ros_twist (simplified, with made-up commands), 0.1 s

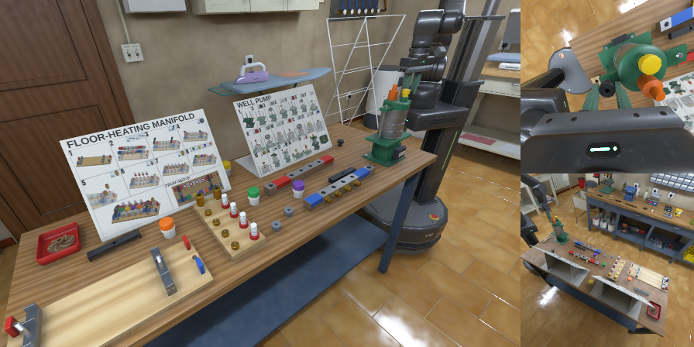R 377 256 1043, 0 0 -100, 100 9 0, 28. Base. Camera 1131 1086 1297, -16 -84 -52, -98 21 -4

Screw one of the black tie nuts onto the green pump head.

twist: {linear: {x: 0.000, y: 0.000, z: 0.000}, angular: {x: 0.00, y: 0.00, z: -1.97}}
gripper: {position: 0.000}
cmd_vel: {linear: {x: 0.000, y: 0.000}, angular: {z: 0.00}}
